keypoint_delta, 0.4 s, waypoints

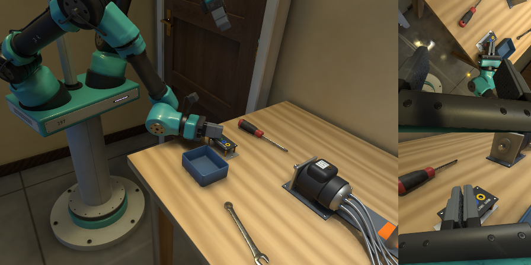R 94 466 706, 99 5 -16, -15 -22 -97, 3. L 97 197 963, 44 80 -40, -23 -33 -92, 94. Camera 521, 4 56 83, 100 -7 0

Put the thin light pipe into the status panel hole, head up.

R500500500502503514498497485 L500500500
